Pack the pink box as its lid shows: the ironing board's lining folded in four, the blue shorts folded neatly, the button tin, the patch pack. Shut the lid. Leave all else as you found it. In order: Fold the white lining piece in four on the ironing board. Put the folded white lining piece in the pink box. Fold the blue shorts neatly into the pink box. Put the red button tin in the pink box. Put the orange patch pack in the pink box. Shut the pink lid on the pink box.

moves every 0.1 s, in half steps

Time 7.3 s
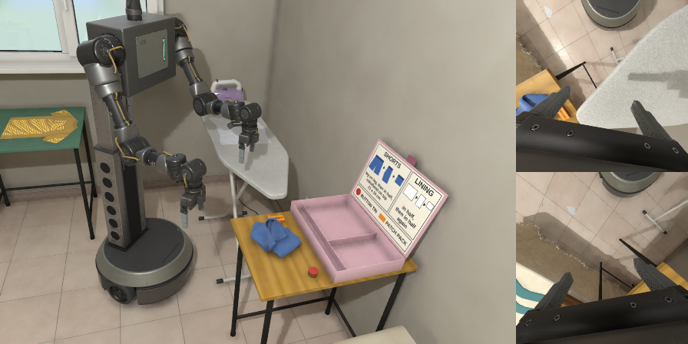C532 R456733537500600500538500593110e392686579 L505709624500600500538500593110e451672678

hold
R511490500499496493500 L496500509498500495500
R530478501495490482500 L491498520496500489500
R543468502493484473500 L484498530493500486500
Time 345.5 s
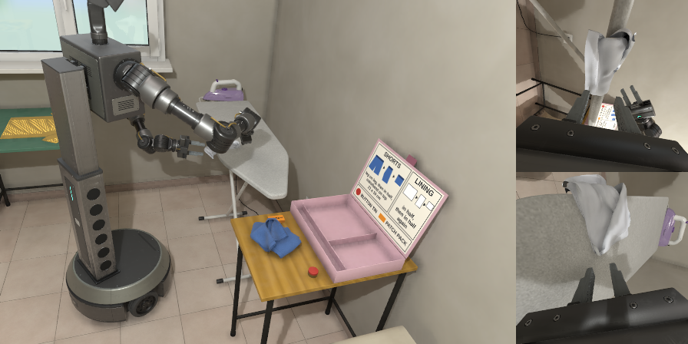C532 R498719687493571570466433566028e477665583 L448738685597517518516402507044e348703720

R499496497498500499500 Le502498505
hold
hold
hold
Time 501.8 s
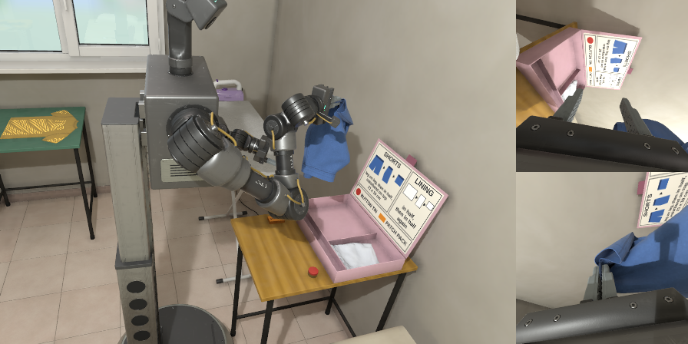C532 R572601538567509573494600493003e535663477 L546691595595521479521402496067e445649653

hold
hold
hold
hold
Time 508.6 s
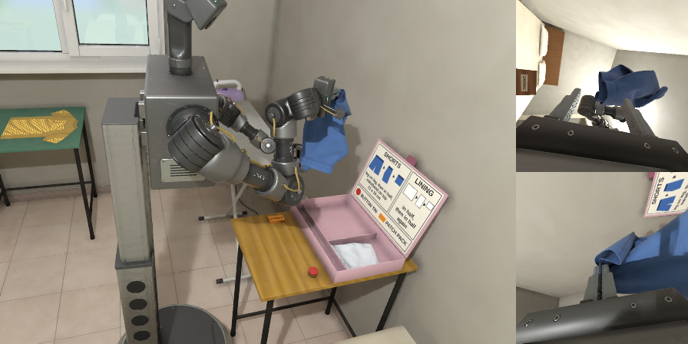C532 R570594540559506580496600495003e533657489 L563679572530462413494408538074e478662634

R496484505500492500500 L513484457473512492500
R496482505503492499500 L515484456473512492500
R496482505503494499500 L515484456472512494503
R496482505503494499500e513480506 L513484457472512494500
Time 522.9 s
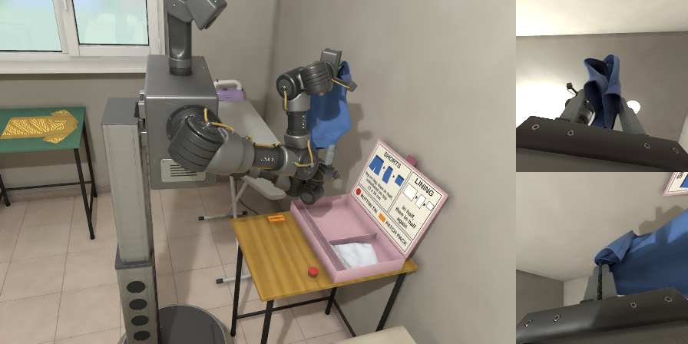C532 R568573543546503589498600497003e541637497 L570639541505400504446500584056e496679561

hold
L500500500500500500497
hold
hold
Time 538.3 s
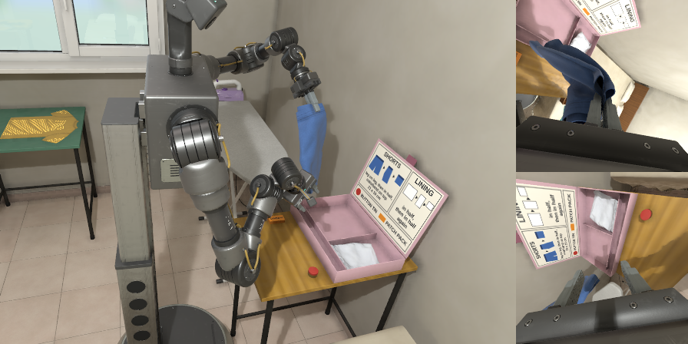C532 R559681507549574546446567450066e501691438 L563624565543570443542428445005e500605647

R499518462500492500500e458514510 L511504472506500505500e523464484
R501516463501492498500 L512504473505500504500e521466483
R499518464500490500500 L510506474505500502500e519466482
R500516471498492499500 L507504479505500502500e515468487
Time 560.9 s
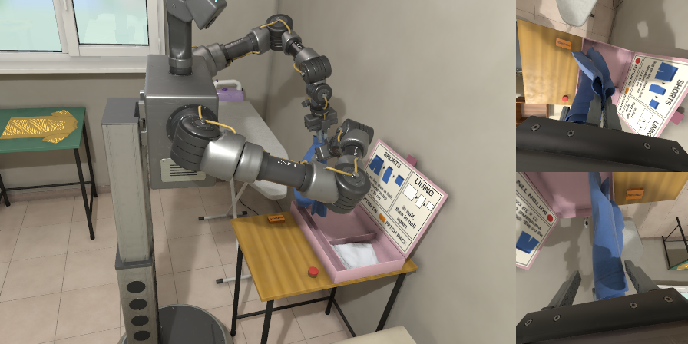C532 R575662553494568573407523471079e563622444 L574656565526596508592473529005e524567606

R521496497495502498500
R521498497495502498487
R513500495494502495500
R504500495494502495478
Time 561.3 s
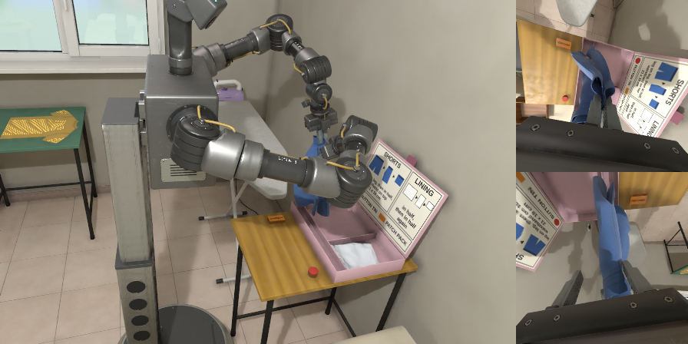C532 R579662552497571570407524471066e564619445 L574656565526596508592473529005e524567606

R501498494495502496500
R501498494495502498490
R502498495495502498500
R502498495495500498500
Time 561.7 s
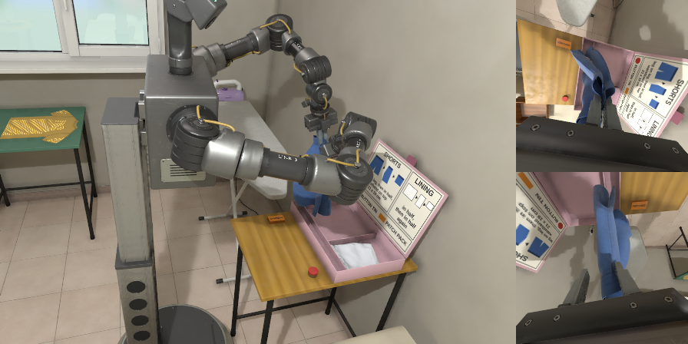C532 R580661551499574567408525471046e564617446 L574655565526596508592473529005e524567606

R500500496497500497500
hold
hold
R500498500
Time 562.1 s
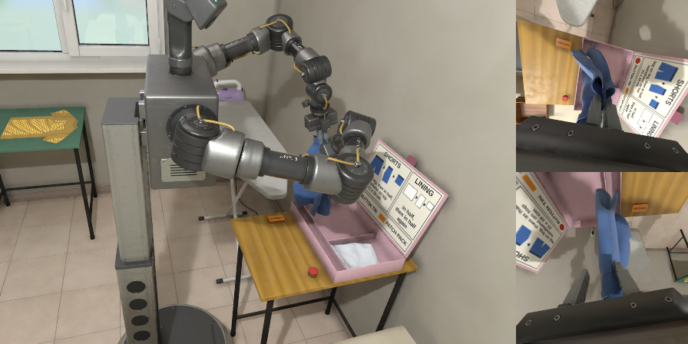C532 R580661550500575566408526471046e564617446 L574656565526596508592473529005e524567606

hold
hold
hold
hold
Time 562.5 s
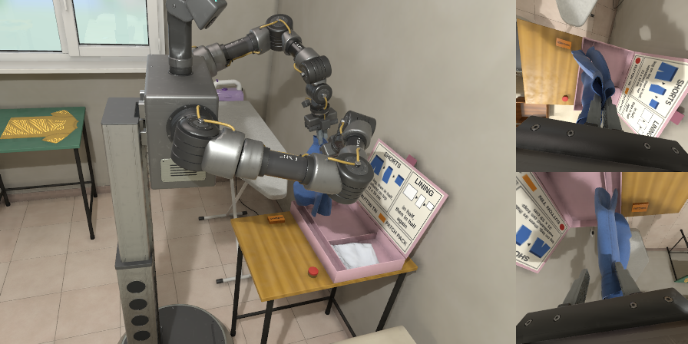C532 R580661550500575566408526471046e564617446 L574656565526596508592473529005e524567606

hold
hold
hold
hold
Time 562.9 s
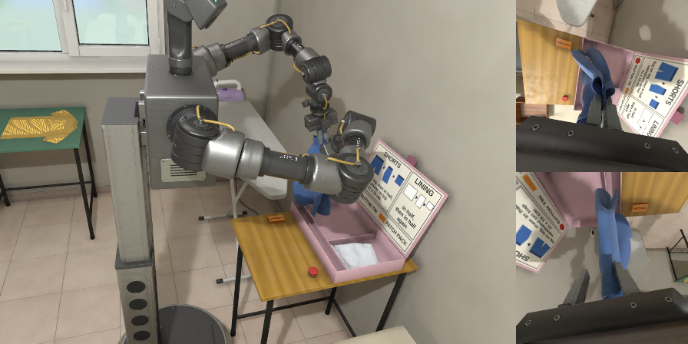C532 R580661550500575566408526471046e564617446 L574656565526596508592473529005e524567606

hold
hold
hold
hold
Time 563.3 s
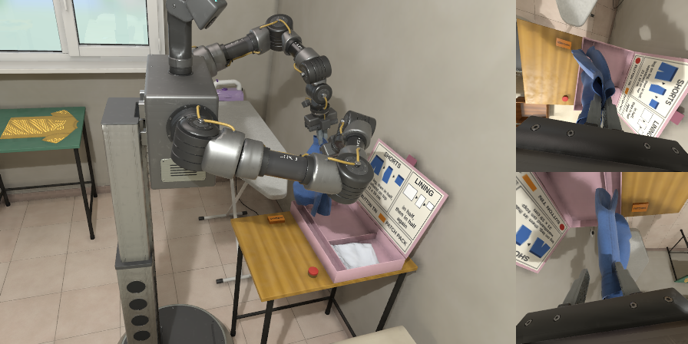C532 R580661550500575566408526471046e564617446 L574656565526596508592473529005e524567606

hold
hold
hold
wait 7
R496500498500500500489
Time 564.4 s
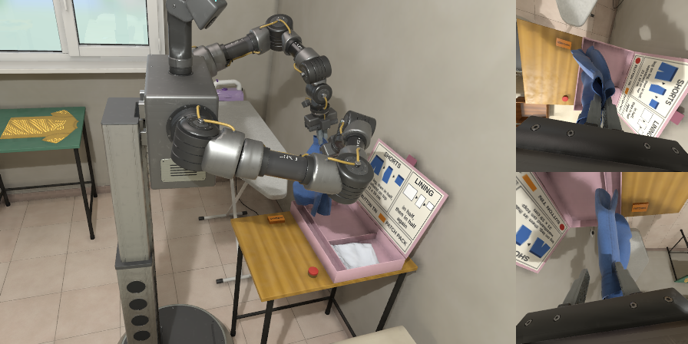C532 R580661550500575566408526471046e564617446 L574656565526596508592473529005e524567606

R495500498498500499478
R493500497
R493498497497500501490
hold
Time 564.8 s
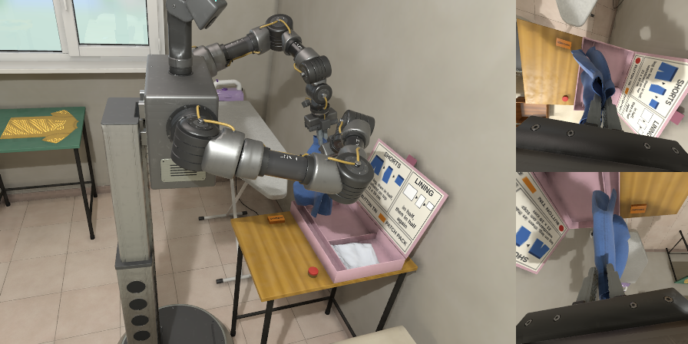C532 R578661550500576565408526471018e564617446 L574655565526596508592473529005e524567606

R501498498498500499491
R503500499500500500491
R503498499500500500496
hold
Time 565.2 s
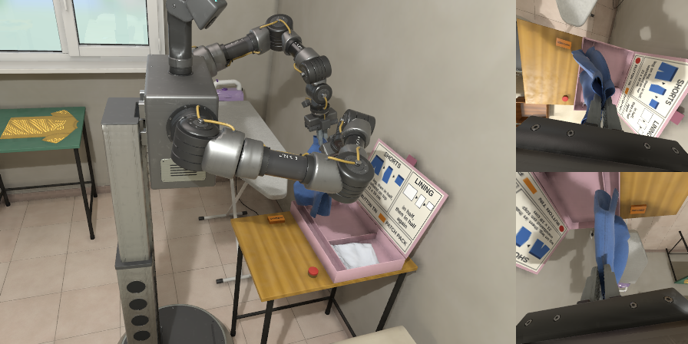C532 R579661549501576565408526471009e564616446 L574656565526596508592473529005e524567606

R503498499
R500500500500500500495
R500500500500500500495
hold
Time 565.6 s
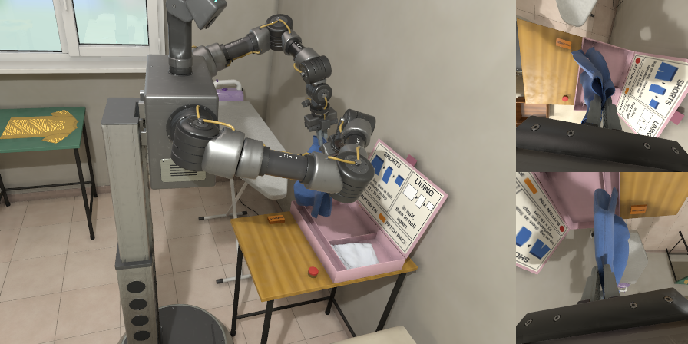C532 R579661549501576565408526471008e564616446 L574656565526596508592473529005e524567606

hold
hold
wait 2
R499496497
R500494496
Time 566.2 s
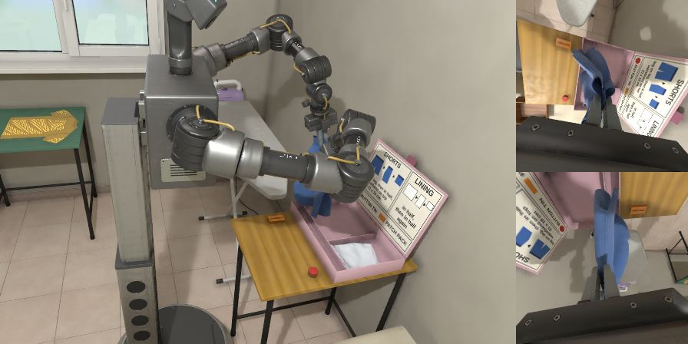C532 R579661549501576565408526471008e564616446 L574656565526596508592473529005e524567606

R502492495
R502492495
R501492494
R500492496
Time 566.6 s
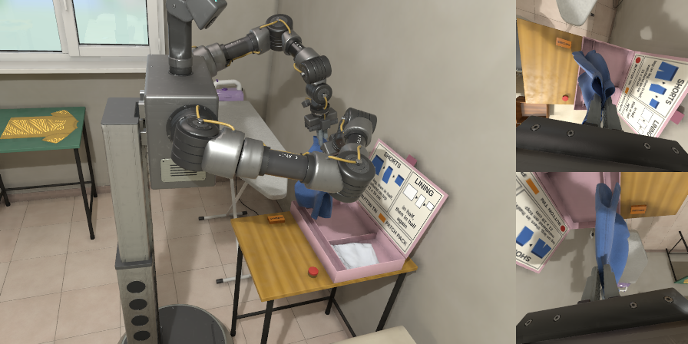C532 R580659548501576565408526471008e565615445 L574655565526596507592473529005e524567606

hold
hold
hold
hold
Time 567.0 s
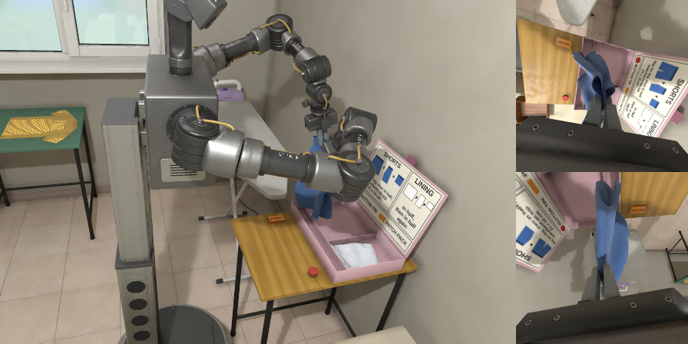C532 R580659548501576565408526471008e565615445 L574655565526596507592473529005e524567607

hold
hold
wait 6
R485498489 L485500493
R472498480 L470500484
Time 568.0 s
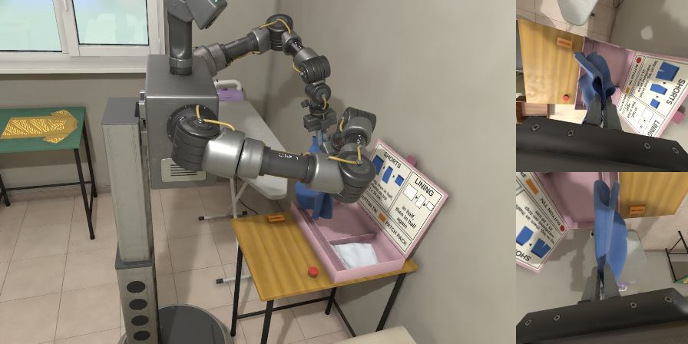C532 R578659547501576565408526471008e565615444 L572656564526596507592473529005e524567606

R463500475 L461498480502500501500e498488490
R461500476 L462498478e499486488
R462498476 L462498478
R464498477 L463500481
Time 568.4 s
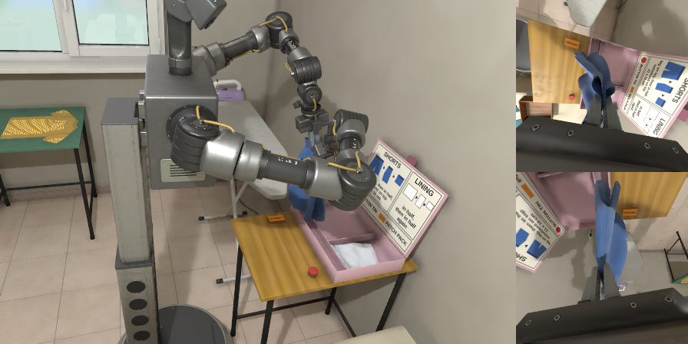C532 R570659543501576565408526471008e564617439 L564655559526596508592473529005e524565605

R463500479500500500500 L464502483
R465500480 L464500482
R463500479 L463498479e498480479
R465500480 L465498480e495468473
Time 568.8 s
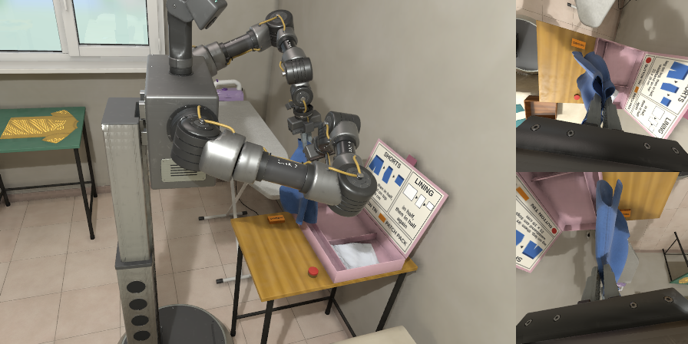C532 R563659539501576565408526471008e564618435 L557655555526596508592473529005e524563602

R476498485 L475500487e495476482
R492498494 L491500496
hold
hold
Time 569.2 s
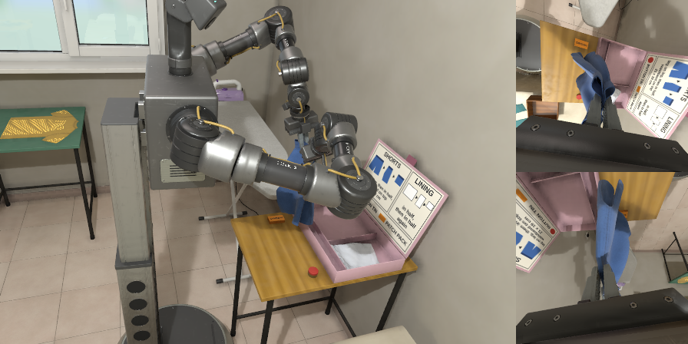C532 R561659537501576565408526471008e563619433 L555655554526596508592473529005e523560600

hold
R498504499 L497504501
R497516497e501510498 L496516498e500516500
R499532497e502528496 L498532499e501534498
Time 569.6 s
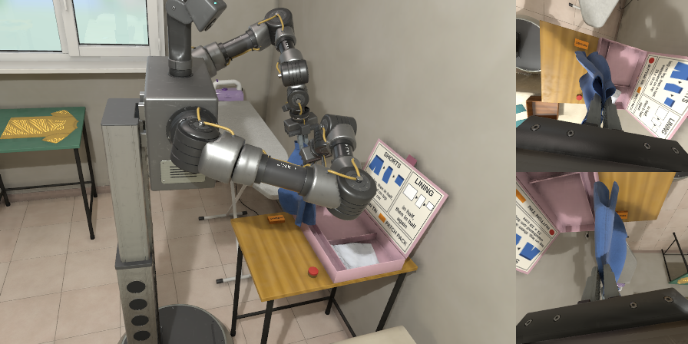C532 R560662537501576565408526471008e563620433 L555658554526596508592473529005e523561600

R501546498e499544497 L500546500e501546498
R502554501e499552497 L502554501e503550499
R502550501e498548499 L501552503e503548499
R500540500e500540500 L499540502e500540500
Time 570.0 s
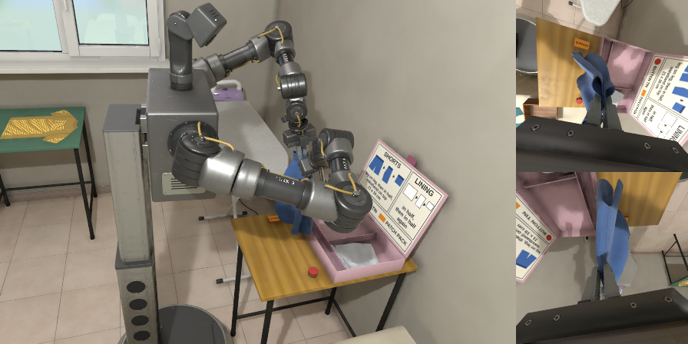C532 R561672538501576565408526471008e563630433 L555669554525596508592473529005e524572600

R498534499e500536500 L498534499e497536501
R496524498e503528499 L498524499e496528500
Re502512501
hold
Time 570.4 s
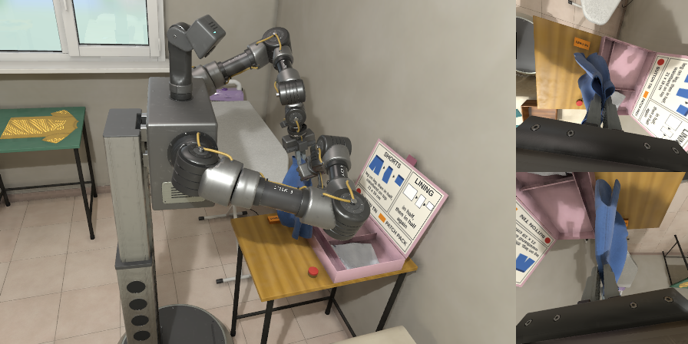C532 R561676538501576565408526471008e563635433 L555673554526596508592473529005e523577600

hold
L497500501
hold
R501500498
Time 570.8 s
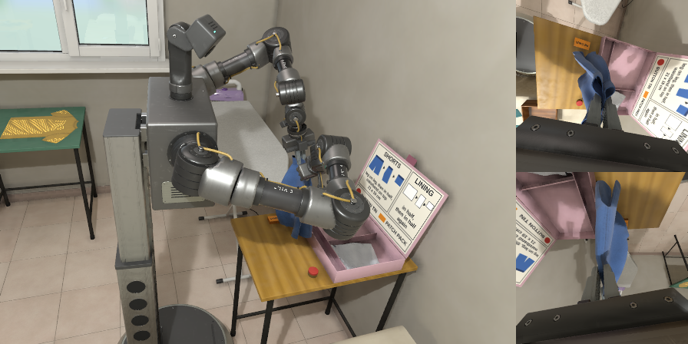C532 R561676538501576565408526471008e564635433 L555673554526596508592473529005e523577600

R512502503502500496500 L511504505501500498500
R532508512504500491500 L530510516503500493500
R547514522503500488500 L545514523506500487500
R555516525504502486500 L552516526505500485500
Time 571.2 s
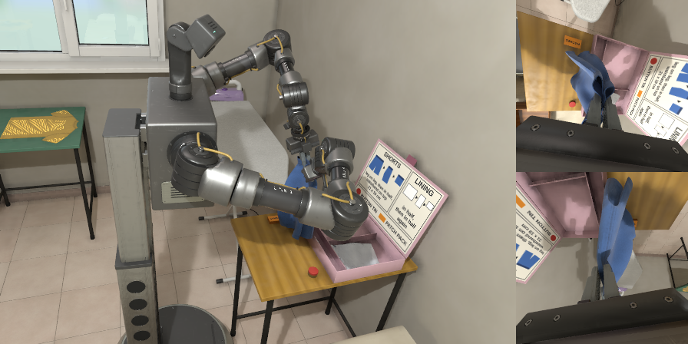C532 R568678541505575566410532471008e563637435 L562675557531594510590467528005e524579601

R554514522505502485500 L550514525505500485500
R554512522506500483500 L548514526505500485500
R552512521505500485500 L548514524506500483500
R552514521505502485500 L548514524506500483500e507516499
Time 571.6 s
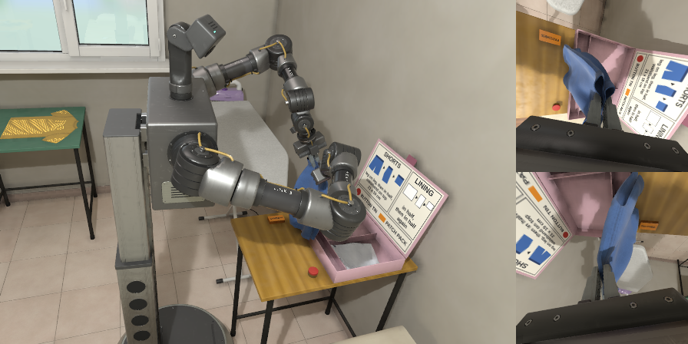C532 R579681546513571569414543472007e563640437 L572678562542590513586456527005e525584602

R551518523505502485500 L548518524505500485500
R549524522506502487500 L547526523506500487500
R546530521505500489500 L543532522505500489500
R545532518503500488500 L542532519503500488500
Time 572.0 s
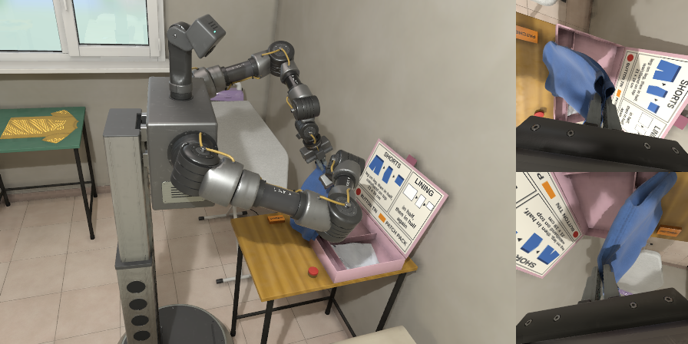C532 R589687550519568571418551474007e562644440 L582684567549586515582449525005e527589602

R543532517504502486500 L544530520504500486500
R542532519506502487500 L543532522504500486500
R544530520505500489500 L541532521503500488500
R544530520503500488500 L541532521503500488500e508528497
